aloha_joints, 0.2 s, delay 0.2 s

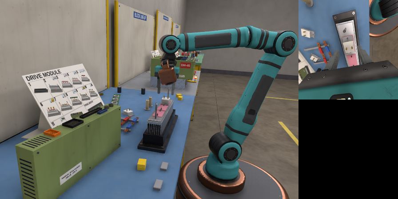R joints -18 -24 121 0 83 -70, 393 106 172, 0 0 -100, -100 4 0, 56. Camera 297 1130 433, 16 -95 -28, -98 -18 4
[-0.310, -0.422, 2.120, -0.003, 1.440, -1.215, 0.51]

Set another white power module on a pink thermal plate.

[-0.187, -0.314, 2.008, 0.001, 1.445, -1.628, 0.51]
